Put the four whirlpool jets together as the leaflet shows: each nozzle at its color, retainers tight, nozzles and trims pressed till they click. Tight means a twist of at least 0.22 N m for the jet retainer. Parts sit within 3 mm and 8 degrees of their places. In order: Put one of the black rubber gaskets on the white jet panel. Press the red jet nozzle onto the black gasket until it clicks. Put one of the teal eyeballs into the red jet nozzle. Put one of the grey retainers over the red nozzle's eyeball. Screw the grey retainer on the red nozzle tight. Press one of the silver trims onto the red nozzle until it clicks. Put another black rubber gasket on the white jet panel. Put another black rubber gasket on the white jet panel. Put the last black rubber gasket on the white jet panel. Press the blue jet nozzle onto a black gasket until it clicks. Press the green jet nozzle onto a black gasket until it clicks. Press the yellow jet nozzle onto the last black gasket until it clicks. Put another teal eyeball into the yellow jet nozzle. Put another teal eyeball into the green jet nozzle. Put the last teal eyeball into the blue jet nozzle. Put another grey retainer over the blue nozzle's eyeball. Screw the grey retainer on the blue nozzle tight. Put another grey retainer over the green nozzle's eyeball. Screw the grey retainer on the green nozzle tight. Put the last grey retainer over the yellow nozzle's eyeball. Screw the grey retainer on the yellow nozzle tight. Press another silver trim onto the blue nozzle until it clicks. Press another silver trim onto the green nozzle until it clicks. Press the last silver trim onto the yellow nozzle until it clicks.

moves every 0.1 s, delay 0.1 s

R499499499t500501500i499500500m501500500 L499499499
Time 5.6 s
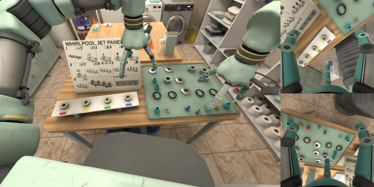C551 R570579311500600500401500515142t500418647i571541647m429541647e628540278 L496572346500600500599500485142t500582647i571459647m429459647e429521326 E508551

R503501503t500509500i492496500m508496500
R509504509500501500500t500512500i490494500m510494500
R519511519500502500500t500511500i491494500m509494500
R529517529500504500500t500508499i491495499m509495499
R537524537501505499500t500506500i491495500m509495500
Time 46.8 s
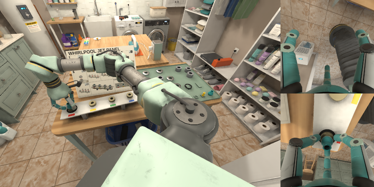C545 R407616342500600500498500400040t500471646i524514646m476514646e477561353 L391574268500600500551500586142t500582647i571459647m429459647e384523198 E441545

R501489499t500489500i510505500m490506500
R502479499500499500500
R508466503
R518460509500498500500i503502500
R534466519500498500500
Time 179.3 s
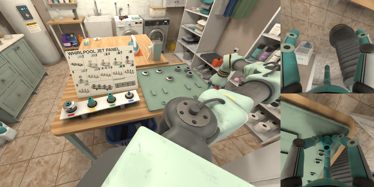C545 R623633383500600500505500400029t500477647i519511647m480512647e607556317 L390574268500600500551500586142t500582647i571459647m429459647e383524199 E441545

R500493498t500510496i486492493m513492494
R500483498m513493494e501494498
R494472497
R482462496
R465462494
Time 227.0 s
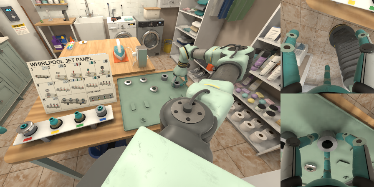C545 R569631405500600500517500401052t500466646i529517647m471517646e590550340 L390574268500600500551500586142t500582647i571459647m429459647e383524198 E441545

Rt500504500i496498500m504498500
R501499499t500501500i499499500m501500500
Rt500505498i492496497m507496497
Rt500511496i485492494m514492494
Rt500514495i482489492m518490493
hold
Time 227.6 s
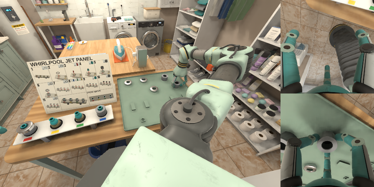C545 R569632405500600500517500401045t500469646i527515646m473515646e589550341 L390574268500600500551500586142t500582647i571459647m429459647e383524198 E441545

R500497499500499500500
R500488498500496500500i482491493m516490494
R498477497500491500500m515490494
R489465492500482500500
R476460485500473500500
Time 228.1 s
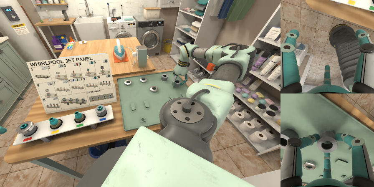C545 R569628405500600500523500403045t500469646i526515646m474515646e590549340 L390574268500600500551500586142t500582647i571459647m429459647e383524198 E441545

R460463477500467500500
R448471470500464500500e501492498
R441478466500464500500
R438482465500463500500
R437483464500463500500
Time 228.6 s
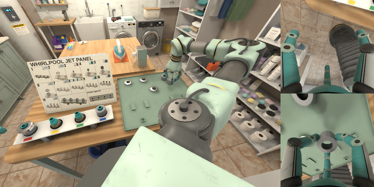C545 R551616395500600500564500423045t500469646i526515646m474515646e591545338 L390574268500600500551500586142t500582647i571459647m429459647e383524198 E441545

R436483464500463500500
R437484463500463500500e482504518
R436484463499463500500e476509523
R437485463499464501500
R436485464499464501500
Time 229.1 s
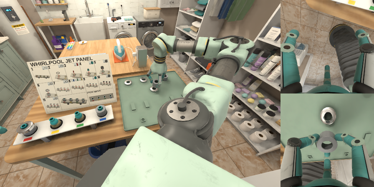C545 R525610381500600501594500466045t500469646i526515646m474515646e586544344 L390574268500600500551500586142t500582647i571459647m429459647e383524198 E441545

R437486464500464500500
R436486464500463500500
R436487463500463500500
R436487463500463500500
R436487463500464501500
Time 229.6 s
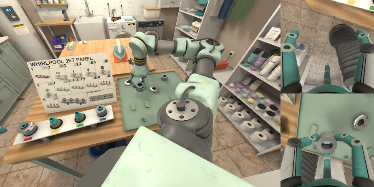C545 R499605367500600500599500517044t500469646i526515646m474515646e570550356 L391574268500600500551500586142t500582647i571459647m429459647e383524198 E441545

R436488463500464501500
R436488463500463500500
R436489463500463500500
R435490463500463500500i484490493m516491493
R435491463500464500500
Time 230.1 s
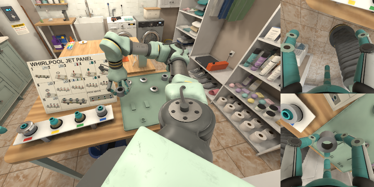C545 R472601353500600500577500563044t500469646i526515646m474515646e542558366 L391574268500600500551500586142t500582647i571459647m429459647e384524198 E441545

R435494462500464500500
R436498462500463500500
R436501463500463501500
R436503463500463501500
R438504464500464501500
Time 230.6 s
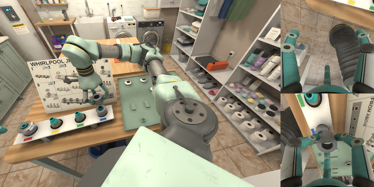C545 R446600339500600500536500593044t500469646i526515646m474515646e511558367 L391574268500600500551500586142t500582647i571459647m429459647e384524198 E441545

R442505466500465501500
R452505472500471501500
R465504479500479501500
R480502487500488501500
hold
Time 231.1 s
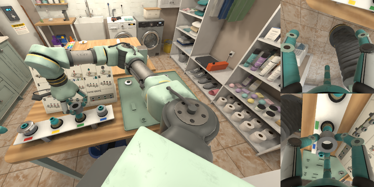C545 R426602328500600500495500600044t500469646i526515646m474515646e488556360 L391574268500600500551500586142t500582647i571459647m429459647e384523199 E441545

hold
R500499499
hold
hold
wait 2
R501499499
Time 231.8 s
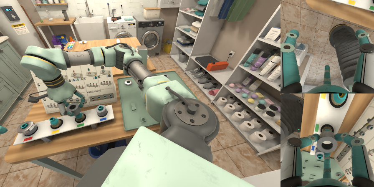C545 R424603327499600500492500600044t500469646i526515646m474515646e486556359 L391574268500600500551500586142t500582647i571459647m429459647e384523198 E441545

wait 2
R502501500
R502504500
R502513500m515490494
R502521500
R502526499
R501526499
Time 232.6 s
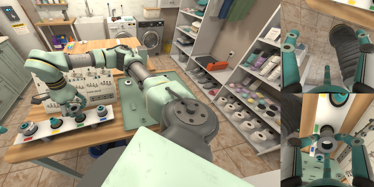C545 R424606327499600500492500600044t500469646i526515646m474515646e486558359 L391574268500600500551500586142t500582647i571459647m429459647e384524199 E441545

R501521499
R501515499501500500500
R501509499
R501505499500503500500
R501502499500522500500e497512497
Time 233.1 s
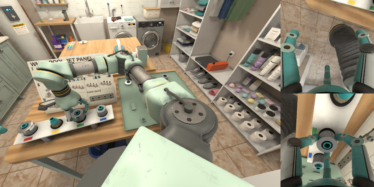C545 R424615327500600500492500600044t500469646i526514646m474514646e487563359 L391574268500600500551500586142t500582647i571459647m429459647e384523198 E441545

R501502499500543500500
R501502499500560500500
R500502499500567500500
R500502499500570500500e497509497
R500502499500571500500
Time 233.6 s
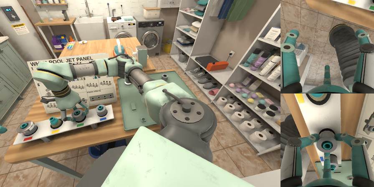C545 R424615327500600500545500589044t500469646i526514646m474514645e486568358 L391574268500600500551500586142t500582647i571459647m429459647e384523199 E441545

R500501499500571500500e497502498
R500502499500572500500e499502499
R500502500500572500500e500500500
R500502500500572500500i485490494e498500499
R500501500500571500500e499502499
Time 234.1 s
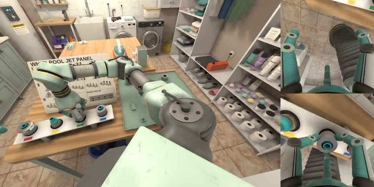C545 R424615327500600500599500511044t500470646i526515646m474515646e486569358 L391574268500600500551500586142t500582647i571459647m429459647e384524199 E441545

R500501500500571500500e498500499
R500502500500571500500
R501502500500571500500e499504499
R501502500500572500500e499503499
R501501500500572500500e498500499
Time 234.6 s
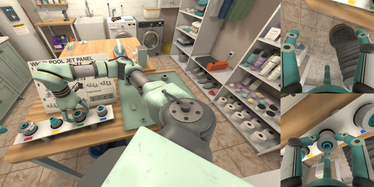C545 R424615327500600500564500424044t500470646i526514646m474515646e486569358 L391574268500600500551500586142t500582647i571459647m429459647e384524199 E441545

R501501500500572500500e499502499
R501502500500571500500e499502499
R501502500500571500500e499502499
R501502500500571500500e498500499
R501501500500571500500
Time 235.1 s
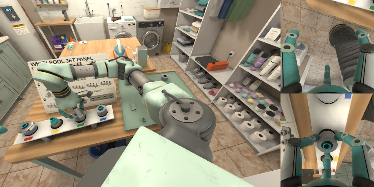C545 R424615327499600500471500404044t500470646i527514646m474515646e486569358 L391574268500600500551500586142t500582647i571459647m429459647e384524199 E441545

R501502500500572500500t500510497i487493496m511492496
R501502500500572500500t500503499i496497499m504497499
R501502500500568500500t500499500i501500500m499500500
R501502500500549500500t500498500i501501500m498501500
R501501499500528500500t500497500i502502500m497501500
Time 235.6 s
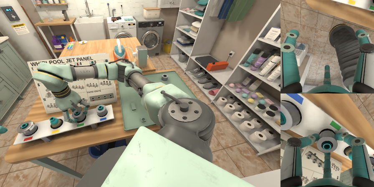C545 R424615327500600501404500471046t500468646i528514646m474516646e486573357 L391574268500600500551500586142t500582647i571459647m429459647e384524199 E441545

R501499499t500497500i502502500m497502500
hold
Ri502502500m498501500
Rt500499500m498501500
R501499499500488500500t500498500i501502500
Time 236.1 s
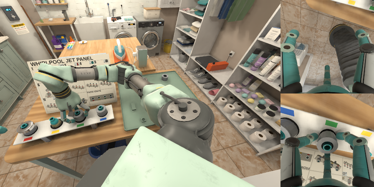C545 R424616327500600500400500495054t500465646i531517646m470518646e486575356 L391574268500600500551500586142t500582647i571459647m429459647e384523198 E441545

R501499499500467500500t500498501m498501501
R501499499500446500500
R501498499500434500500
R501498499500429500500
R501498499500428500500
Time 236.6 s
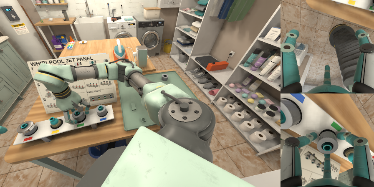C545 R424616327500600500414500449058t500463647i532518646m468519647e486571357 L391574268500600500551500586142t500582647i571459647m429459647e384523198 E441545

R501498499500428500500
R500498499500428500500
R500499499500428500500
R501499499500428500500
R501499499500428500500
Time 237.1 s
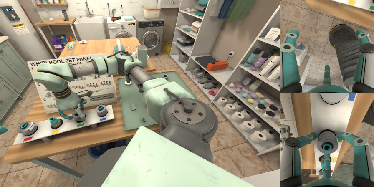C545 R424616327500600500497500400058t500463647i532518646m468519647e487563359 L391574268500600500551500586142t500582647i571459647m429459647e384523198 E441545

R501498499500428500500
R501498499501428500500
R501498500501428500500
R501499499500427500500
R501498499500427500500
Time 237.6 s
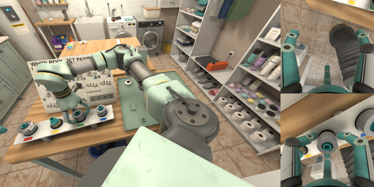C545 R424616327500600500583500445058t500463647i532518646m468519647e487555359 L391574268500600500551500586142t500582647i571459647m429459647e384523198 E441545

R501499499500428500500
R501498499500428500500
R501498499500428500500
R500498499500427500500
R500499499500427500500
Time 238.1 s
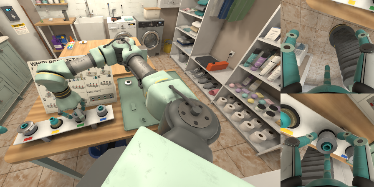C545 R424616327500600500591500542058t500463647i532518646m468519647e486549359 L391574268500600500551500586142t500582647i571459647m429459647e384523198 E441545

R500499499500428500500
R501499499500428500500
R501498499500428500500
R501498499500427500500
R501498499500427500500
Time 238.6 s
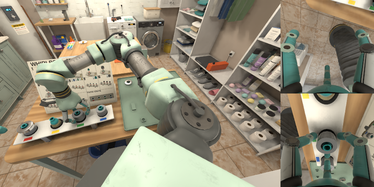C545 R424616327500600500512500599058t500463647i532518646m468519647e486543358 L391574268500600500551500586142t500582647i571459647m429459647e384523198 E441545

R501499499500428500500t500505500i496498500m505497500
R501499499500428500500
R501499499500440500500t500506500i496498500
R501498499500461500500t500506500i496498500m505497500
Rt500501500i496498500m505497500
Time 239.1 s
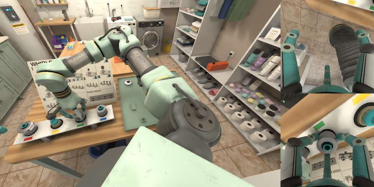C545 R424616327500600500424500565049t500467647i528517646m472516647e485539357 L391574268500600500551500586142t500582647i571459647m429459647e384523198 E441545

Rt500504499i497498499m504498499
Rt500509497i491494497m510494496
Rt500515494i484490493m517490492
R501499499501504500500t500516494i483489493m518490492
R501499499501523500500
